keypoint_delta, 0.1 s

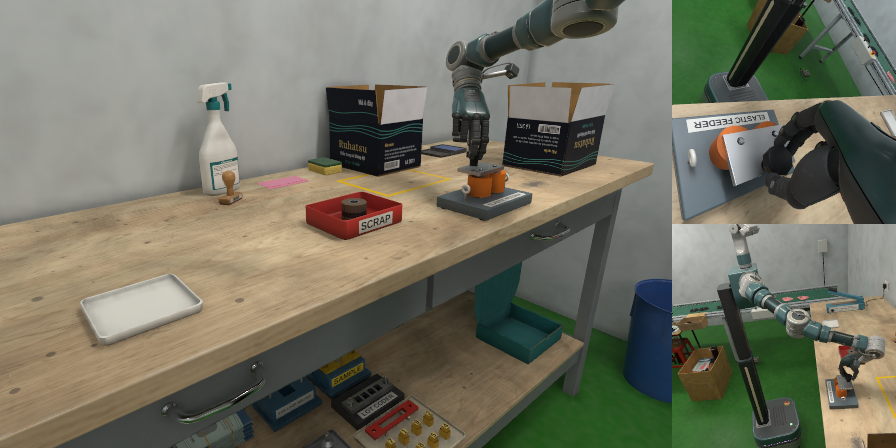R 307 197 989, 0 100 -1, -9 -1 -100, 27, tips 15 26 124, 23 69 125, 6 67 124, -10 40 63, -21 39 57. Base. Camera 317, -1 35 94, 100 2 0

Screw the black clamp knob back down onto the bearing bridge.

R500499500501501485503501515t502526491i499486496m500488496r500500498l501501498 B500500500
